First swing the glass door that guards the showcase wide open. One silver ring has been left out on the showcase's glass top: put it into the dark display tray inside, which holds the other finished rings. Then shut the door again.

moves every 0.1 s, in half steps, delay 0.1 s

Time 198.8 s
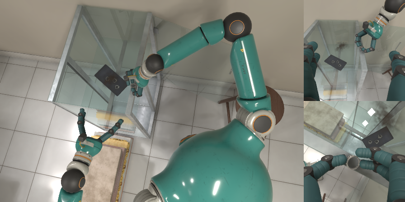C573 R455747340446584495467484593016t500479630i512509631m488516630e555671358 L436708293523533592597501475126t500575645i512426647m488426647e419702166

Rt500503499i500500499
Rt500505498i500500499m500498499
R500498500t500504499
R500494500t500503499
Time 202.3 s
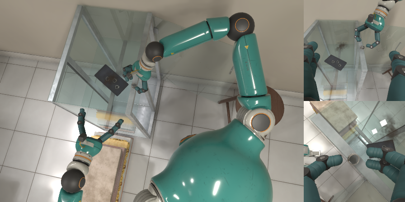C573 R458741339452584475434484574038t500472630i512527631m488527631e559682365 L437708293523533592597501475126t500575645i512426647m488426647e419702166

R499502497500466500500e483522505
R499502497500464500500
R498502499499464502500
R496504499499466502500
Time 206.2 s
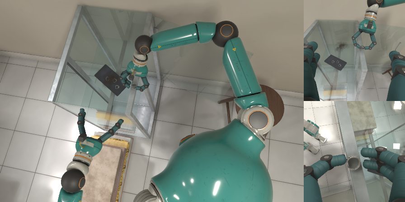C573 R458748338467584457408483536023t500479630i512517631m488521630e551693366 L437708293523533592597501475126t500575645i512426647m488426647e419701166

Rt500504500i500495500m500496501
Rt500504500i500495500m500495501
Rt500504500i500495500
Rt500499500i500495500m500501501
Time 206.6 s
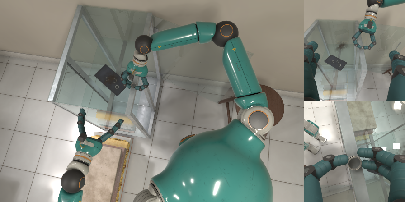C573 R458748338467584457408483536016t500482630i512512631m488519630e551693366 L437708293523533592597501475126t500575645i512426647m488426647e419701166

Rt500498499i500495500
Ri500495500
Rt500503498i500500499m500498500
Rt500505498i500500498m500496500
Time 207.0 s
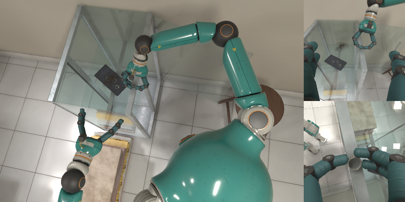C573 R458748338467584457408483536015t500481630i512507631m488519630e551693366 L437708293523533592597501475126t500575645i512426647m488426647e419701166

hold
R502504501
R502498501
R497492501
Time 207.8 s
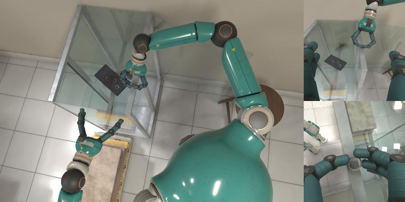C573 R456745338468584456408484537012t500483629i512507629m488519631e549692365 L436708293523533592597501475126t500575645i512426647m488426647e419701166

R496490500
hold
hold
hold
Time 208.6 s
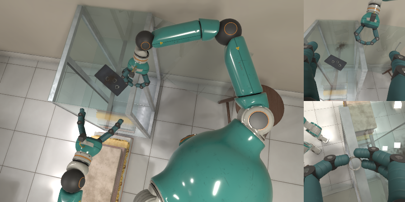C573 R464740337468584456409486539012t500483630i512507630m488519631e557688366 L437708293523533592597501475126t500575645i512426647m488426647e419701166

R587494462495510485500
R583510448494512483500
R570532438492514482500
R555548437492516480500e518492498
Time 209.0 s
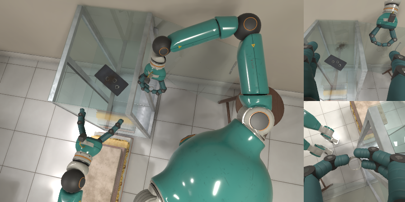C573 R482742326474585455412498548012t500483630i512507630m488519631e570685367 L437708293523533592597501475126t500575645i512426647m488426647e419701166

R538568448492516480500
R526578465492516480500
R517572495493514485500
R509556521493510489500
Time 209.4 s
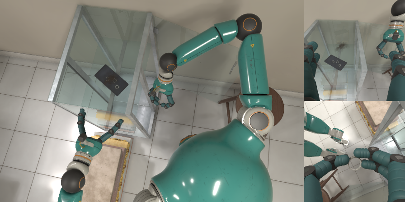C573 R488755319480586453419512557012t500483630i512507630m488519631e569686367 L437708293523533592597501475126t500575645i512426647m488426647e419702166

R503530520
R502512507
hold
hold
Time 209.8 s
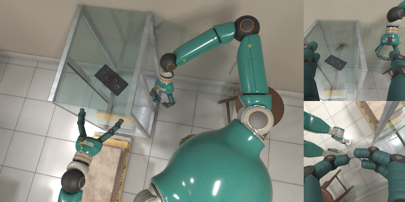C573 R489761322481586452421516559012t500483630i512507630m488519631e569691369 L436708293523533592597501475126t500575645i512426647m488426647e419702166

R499498502
hold
L500498500
R500498500e499498497 Le497512501
Ri500499500m500496498e501502498 Le497518503
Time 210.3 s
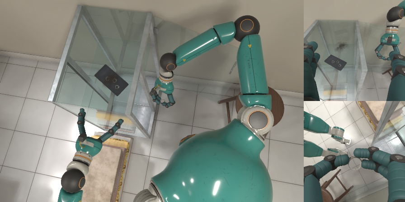C573 R489761322481586452421516559012t500483630i512507630m488519631e569690369 L436707293523533592597501475126t500575645i512426647m488426647e419702166

Re502510501 Le497522503
Re504514501 Le496522505
Re504516501 Le496526505
Re504518501 L501498498e495528507
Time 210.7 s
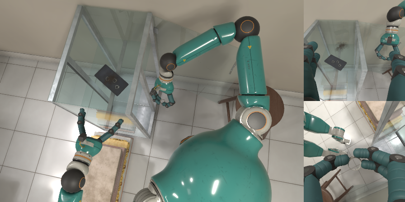C573 R489761322481586452421516559012t500483630i512506630m488518630e570693369 L436708293523533592597501475126t500575645i512426647m488426647e418707168

Re504520501 Le495530509
Re504522501 Le492530510
Re504522501 Le491530512
Re502522501 Le491528512
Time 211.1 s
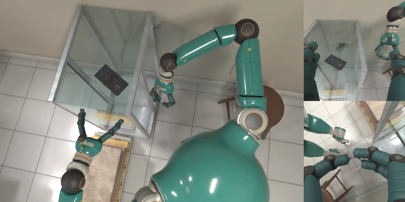C573 R489761322481586452421516559012t500483630i512506630m488518630e571698369 L437707293523533592597501476126t500575645i512426647m488426647e416714170

Re502522501 Le493528512
Re502524501 Le491530514
R500500500501500498500e502524501 Le490530515
Re502524501 Le490530516
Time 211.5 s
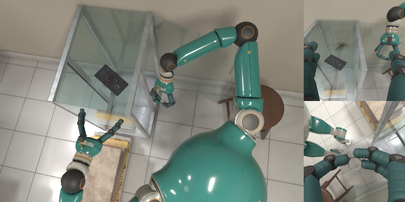C573 R489761322481586452421516559012t500483630i512506630m488518630e571702369 L436708293523533592597501476126t500575645i512426647m488426647e415719172

Re502526501 Le489532517
Re504528501 Le488534521
Re502530501 Le487534523
R500500500e501530503 Le487534523
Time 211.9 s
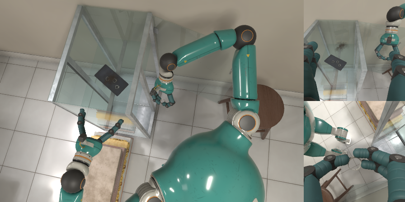C573 R489761322481586452421516559012t500483630i512506630m488518630e571707370 L436707293523533592597501476126t500575645i512426647m488426647e413726176

Re501530503 L503498499e484534526
Re499530502 Le486534527
Re499530504 L500500500e486532527
Re497530503 Le485532529
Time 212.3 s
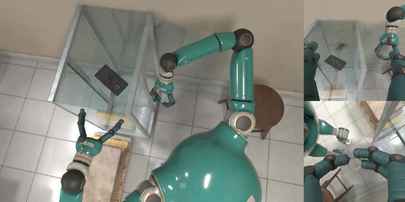C573 R489761322481586452421516559012t500483630i512506630m488518630e571715370 L437707293523533592597501476126t500575645i512426647m488426647e409735183

R500500500e497530503 Le484532532
Re497532503 L500502500e483534534
R499500502e495530502 Le483532534
R499502502e495526502 Le486526531
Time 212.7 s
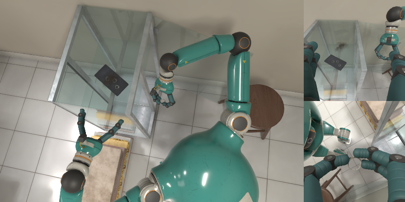C573 R489761322481586452421516559012t500483630i512506630m488518630e570722371 L436708293523533592597501476126t500575645i512426647m488426647e405742190

Re495520502 Le489520524
Re495516502 Le491516520
L500502500e492514516
R500504500 Le495510513
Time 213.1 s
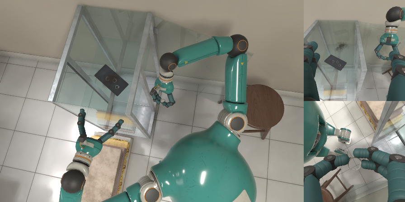C573 R489760322481586452421516559012t500483630i512506630m488518630e570726371 L437707293523533592597501476126t500575645i512426647m488426647e403745195

hold
hold
hold
hold
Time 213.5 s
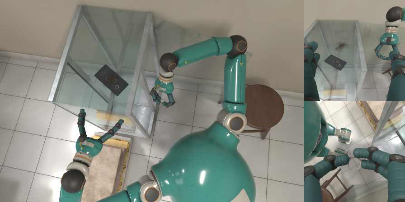C573 R489761322481586452421516559012t500483630i512506630m488518630e569726371 L436707293523533592597502476126t500575645i512426647m488426647e403746196

hold
E500559
hold
hold
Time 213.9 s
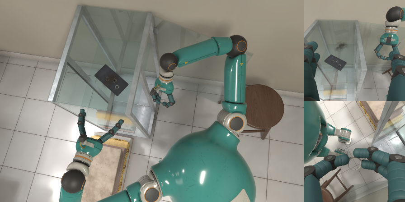C573 R489761322481586452421516559012t500483630i512506630m488518630e569726371 L437708293523533592597502476126t500575645i512426647m488426647e403746196

hold
hold
hold
R495524483500510500500e497516508
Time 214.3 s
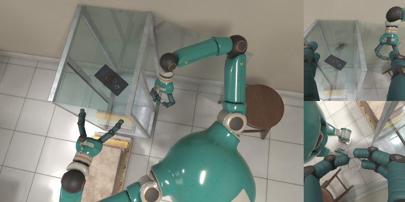C573 R489761322481586452421516559012t500483630i512506630m488518630e569726371 L436708293523533592597502476126t500575645i512426647m488426647e403746196

R490552469500520500500e494534517
R485574467501530503500e494538517
R479588471501536503500e494524511
R471594485500536504500e493518508
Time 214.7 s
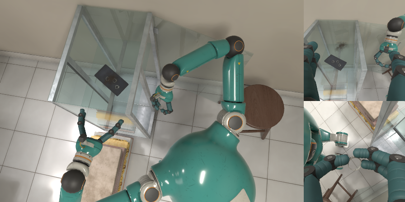C573 R486773316473586456432515572012t500483630i512506630m488518630e568732374 L436708293523533592597501476126t500575645i512426647m488426647e403746197

R463594501502536507500e489514507
R456592520501536509500t500503499m500497499e485520507
R450584533501534513500e485520507
R445572544503532516500i500499500m500496499
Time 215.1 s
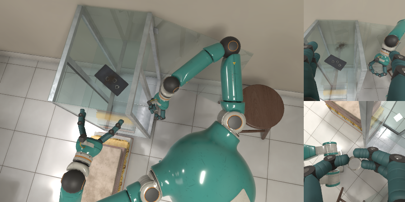C573 R477794318458584466453512588012t500483630i512506630m488518630e565736376 L436708293523533592597501476126t500575645i512426647m488426647e403746196

R441558549501532520500t500504499
R438542547502532522500
R439528544502532522500m500495498
R439514537502532522500t500503498
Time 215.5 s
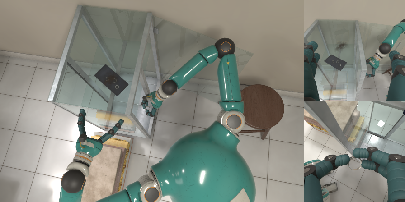C573 R464805328440577479473505596011t500484630i512505630m488518631e561741377 L436708293523533592597502476126t500575645i512426647m488426647e403746197

R441506534502532522500
R499500502500500500500
R499500504
hold
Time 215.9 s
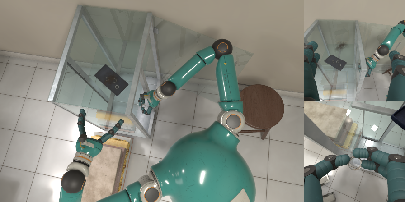C573 R459806331435574484480503598011t500484630i512505630m488518630e559744378 L436708293523533592597502476126t500575645i512426647m488426647e403746197

hold
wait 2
Re501492498
Re498486495
R500498500e496478492
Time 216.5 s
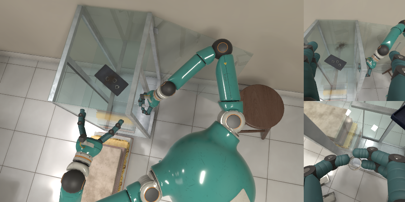C573 R460806331435574484480504598011t500484630i512505630m488518630e559743378 L436708294523533592597501476126t500575645i512426647m488426647e403746197

hold
hold
hold
hold
R487500506505506498500
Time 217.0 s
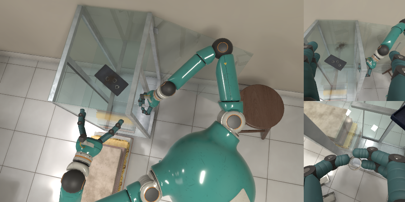C573 R459806331435574484480503598011t500484630i512505630m488518630e559741377 L436708293523533592597502476126t500575645i512426647m488426647e403746197

R472502511508512495500t500502499i500501500m500496499
R463504514511516493500
R459506519513520494500 L500500500
R457506525515520495500
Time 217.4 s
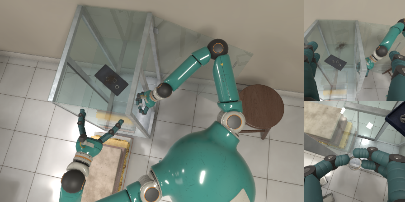C573 R454806334437577495490498599011t500484630i512506630m488518631e549740375 L436708293523533592597502476126t500575645i512426647m488426647e403746197

R456506526515520495500e446488480
R456508533516520497500
R456510537516520502500
R458514544514518507500
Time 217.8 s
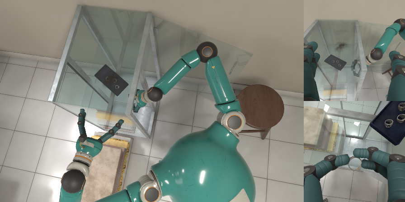C573 R444808341439578513504486599011t500484630i512506630m488518631e538739371 L436708293523533592597502476126t500575645i512426647m488426647e402746197

R460516545512514515500
R460516539507510522500
R459514530502508524500e491538507
R453510523500510523500
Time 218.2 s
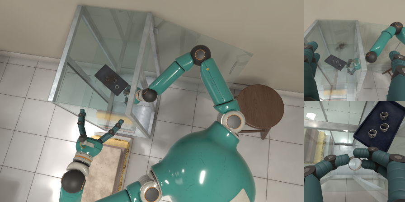C573 R436811349434571524515481597011t500484630i512506630m488518631e535744371 L436708293523533592597502476126t500575645i512426647m488426647e402746197

R447508517500512523500
R442508513501516522500
R442504513499518519500
R442502513500520517500
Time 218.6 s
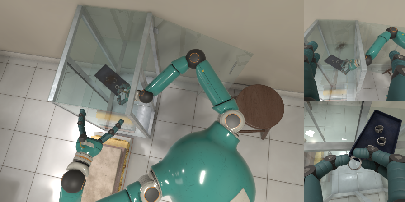C573 R423813354425558532529485595011t500484630i512506630m488518631e527756370 L436708293523533592597502476126t500575645i512426647m488426647e403746197

R444502513500522513500
R446500514500524511500
R449498517500524511500e451516465
R454498519498524510500
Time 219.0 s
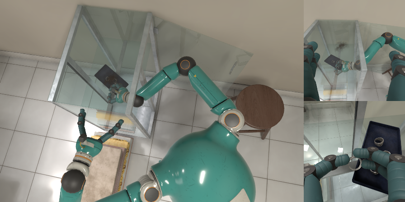C573 R412812357426552543543488589011t500484630i512506630m488518631e519761365 L436708293522533592597502476126t500575645i512426647m488426647e403746197

R458496521499524508500
R461496524500524506500
R465496525500524506500
R470496529500524506500
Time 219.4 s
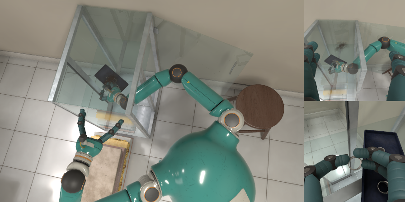C573 R402811363433547557561492579011t500484630i512506630m488518631e507765355 L436708293522533592597502476126t500575645i512426647m488426647e402746197

R473494533500524506500
R480494537498526506500
R485492541498526506500
R489492547500524506500
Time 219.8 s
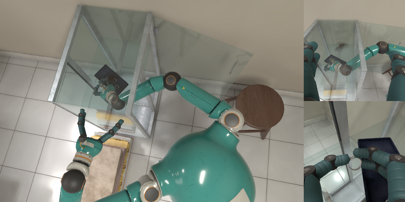C573 R397810371443545568575496565011t500484630i512506630m488518631e501768347 L436708293523533592597502476126t500575645i512426647m488426647e402746197

R497490550500524506500
R504490548498522506500
R505490544499518504500
R505496527501510503500
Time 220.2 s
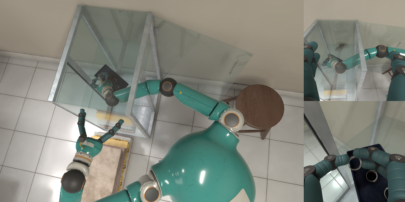C573 R397808380452544576585500553011t500484630i512506630m488518631e498769343 L436708293523533592597502476126t500575645i512426647m488426647e402746197

hold
hold
R499498502
hold
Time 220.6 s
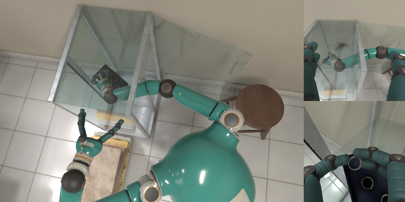C573 R398808384455543578587501549011t500484630i512506630m488518631e497770342 L436708293523533592597502476126t500575645i512426647m488426647e402746197

hold
R499524508498502499500
R498546518e494524483
R500552517e493520485
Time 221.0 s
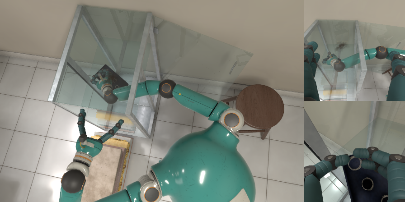C573 R398811385456544579588501548011t500484630i512506630m488518631e496773340 L437708293523533592597502476126t500575645i512426647m488426647e402746197

R501542509
R500524504
hold
hold
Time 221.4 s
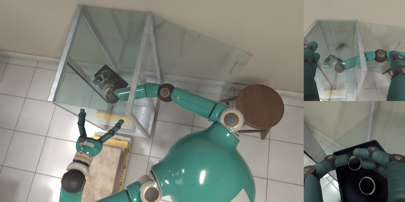C573 R398818387456544579587501548011t500484630i512506630m488518631e496775338 L436708293523533592597501476126t500575645i512426647m488426647e403746197

hold
Rt500501500m500498499
Rt500501500m500499500
Rt500498500i500502500m500502500
Rt500497500i500503500m500503500
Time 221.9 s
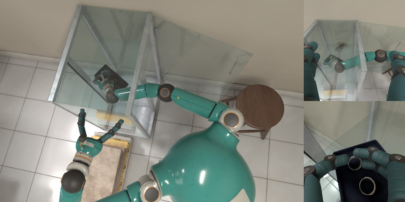C573 R398818387456544579587501548012t500483630i512506630m488519631e496775338 L436708293523533592597501476126t500575645i512426647m488426647e403746197

Rt500496500i500505500m500504500
Rt500492500i500513501m500508500
Rt500494500i500514501m500505500
Rt500496499m500501500
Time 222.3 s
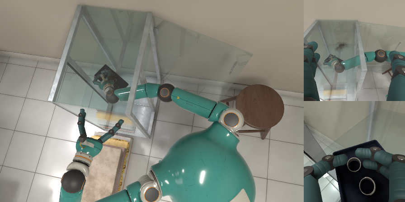C573 R398818387456544579587501548021t500479630i512511630m488523631e496775338 L436708293523533592597501476126t500575645i512426647m488426647e403746197

Rt500499499
Ri500503500m500497500
hold
hold
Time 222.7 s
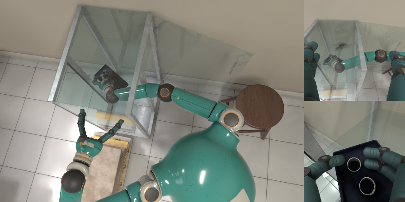C573 R398818387456544579587501548031t500475629i512523631m488523631e496775338 L436708293523533592597502476126t500575645i512426647m488426647e403746197

R498496499
R499486497
R499478487501498498500
R500474470503494497500
R501478458508488496500
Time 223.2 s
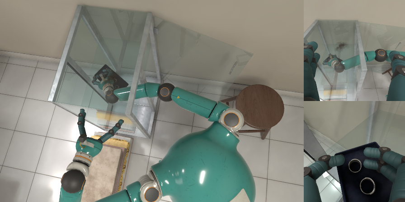C573 R397815385456544578587500549031t500475629i512523631m488523631e496772340 L436708293523533592597501476126t500575645i512426647m488426647e403746197

R504486455513482494500
R507494453516476491500
R509498459514474490500
R514500462512472492500
